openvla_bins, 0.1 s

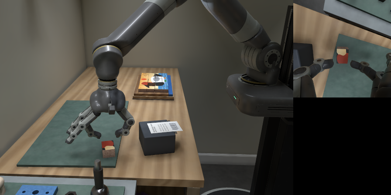R -130 131 893, -4 93 36, -98 4 -22, 45, tips 0 -35 158, 30 124 157, 0 33 160, -30 124 157. Base. Camera 527, 0 -93 -37

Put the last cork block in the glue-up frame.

128 128 128 128 128 128 75 128 128 128 128 128 128 128 128 128 128 128 128 128 128 128
